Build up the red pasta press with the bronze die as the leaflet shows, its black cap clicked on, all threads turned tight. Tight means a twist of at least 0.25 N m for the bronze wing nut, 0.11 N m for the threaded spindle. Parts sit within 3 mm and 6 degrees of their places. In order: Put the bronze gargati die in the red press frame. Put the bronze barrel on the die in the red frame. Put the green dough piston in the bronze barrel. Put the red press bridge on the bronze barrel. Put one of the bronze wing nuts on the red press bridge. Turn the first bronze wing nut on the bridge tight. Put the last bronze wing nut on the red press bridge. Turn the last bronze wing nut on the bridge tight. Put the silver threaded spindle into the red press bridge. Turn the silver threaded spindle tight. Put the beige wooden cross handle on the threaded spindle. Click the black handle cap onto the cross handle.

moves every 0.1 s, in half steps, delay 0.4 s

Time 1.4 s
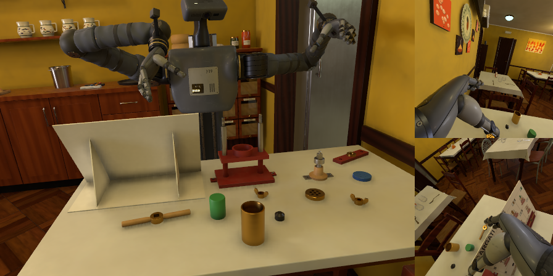C519 R472527457556562446418537457096t515488623i521606624m504606625r487607622l472604602e389495508 L600507487442557442452534581096t515512623i521394624m504394625r487393622l472396602e625531603

hold
B501500505
B502500517
B504500534
R503500500 L504500501 B506500549
R506500500 B508500560
B509501566
L501500501 B509501568
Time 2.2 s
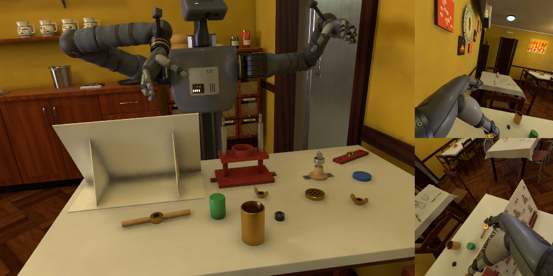C519 R478527455559562449420537453096t515488623i521606624m504606625r487607622l472604602e393495502 L604507491445557439448534578096t515512623i521394624m504394625r487393622l472396602e623531609

B508501564
L499500501 B507500556
B506500545
B505500531
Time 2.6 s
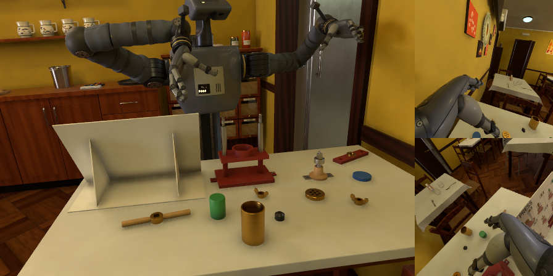C519 R504527449568562461431537438096t515488623i521606624m504606625r487607622l472604602e410494479 L620507510458557429434534567096t515512623i521394624m504394625r487393622l472396602e615531629

L497500497 B502500515
R496500499
L496498499
hold
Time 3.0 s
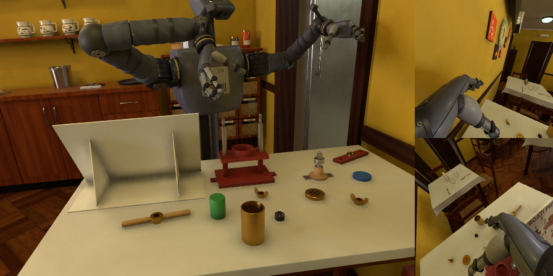C519 R521527449572562471440537429096t515488623i521606624m504606625r487607622l472604602e423494467 L628507525468557424425534557096t515512623i521394624m504394625r487393622l472396602e608531641

hold
hold
hold
hold
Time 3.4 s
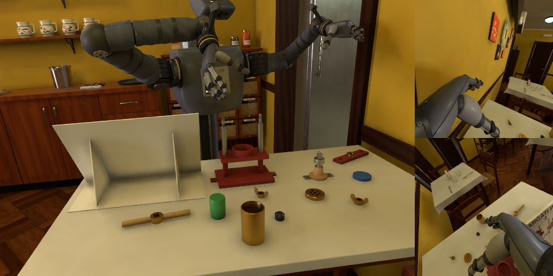C519 R522527449573562472441537429096t515488623i521606624m504606625r487607622l472604602e426495464 L628507526469557424425534556096t515512623i521394624m504394625r487393622l472396602e607531643

R500498500 L499498501
R500490500e500490500 L500490500e500490500
R500476500e500474500 L500476500e500474500
R499462501e500462500 L500462500e500462500
R499452501e500456500 L499452501e503456497
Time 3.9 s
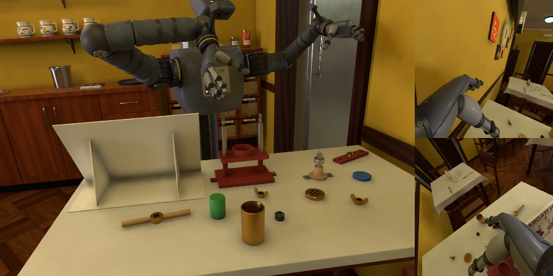C519 R522527449573562472441537429096t515488623i521606624m504606625r487607622l472604602e426495464 L628507526469557424425534556096t515512623i521394624m504394625r487393622l472396602e607531643

R500446500e500454503 L500446500e506454497
R500456500e499458501 L500454500e503458497
R500460500e500460500 L500460500e501460499
R500460500e500460500 L500460500e500460500
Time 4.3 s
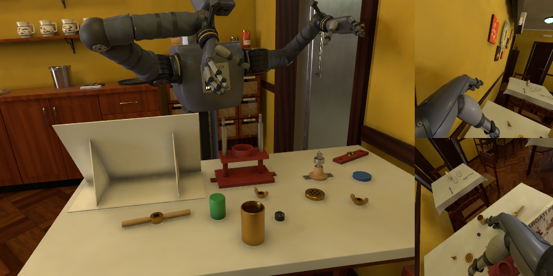C519 R522522449573562472441537429096t515488623i521606624m504606625r487607622l472604602e426490464 L628502526469557424425534556096t515512623i521394624m504394625r487393622l472396602e607526643

R500460500e500462500 L500460500e500460500
R500464500e500464500 L499464499e499462501
R500466500e500464500 L499466499e499464501
R499466499e499464499 L500466500e500466500
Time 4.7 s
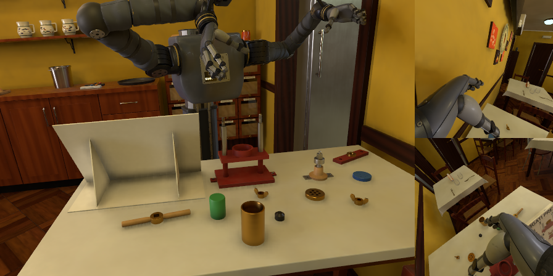C519 R522511449573562472441537429096t515488623i521606624m504606625r487607622l472604602e426478465 L628490526469557424425534556096t515512623i521394624m504394625r487393622l472396602e608514642

R499460499e499460499 L500460500e500462500
R500460500e501458499 L500460500e499458501
R500472500e501464499 L500470500e493462505
R500488500e501480499 L500486500e494478503
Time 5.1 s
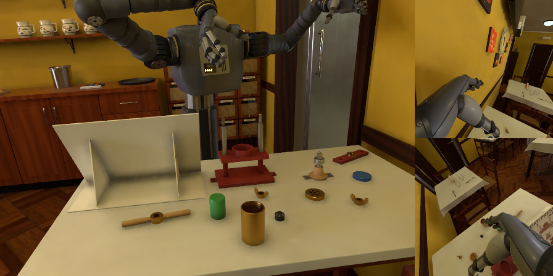C519 R522503449573562472441537429096t515488623i521606624m504606625r487607622l472604602e426472465 L628483526469557424425534556096t515512623i521394624m504394625r487393622l472396602e608508642

hold
R500498500
hold
hold
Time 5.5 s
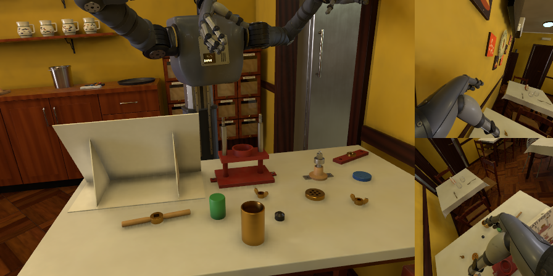C519 R522496449573562472441537429096t515488623i521606624m504606625r487607622l472604602e426463464 L628475526469557424425534556096t515512623i521394624m504394625r487393622l472396602e607499643

hold
hold
Ri501500500r500487501l500497502
Ri502500500m501500500r500460494l502476507
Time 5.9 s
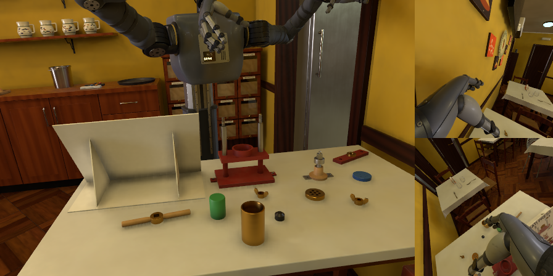C519 R522495449573562472441537429096t515488623i521606624m504606625r487607622l472604602e426462464 L628475526469557424425534556096t515512623i521394624m504394625r487393622l472396602e607498643

Rm502500500r502439468l506444494
Ri502500500m502500500r503449451l507439465
Rr502475452l504461454
Rr501495474l502490464
Rl500501488
Rr500500498l501500497
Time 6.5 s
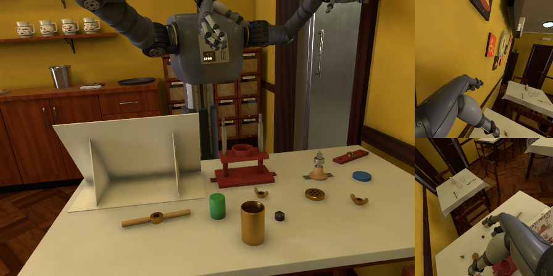C519 R522495449573562472441537429096t515488623i523605624m505606625r488553604l476562605e426462464 L629475526469557424425534556096t515512623i521394624m504394625r487393622l472396602e607498643

Rr500500499l501500498
Li501500500r500513502l500503502
Li502500500m501500500r501546492l502524507
Lm502500500r502561468l506556494
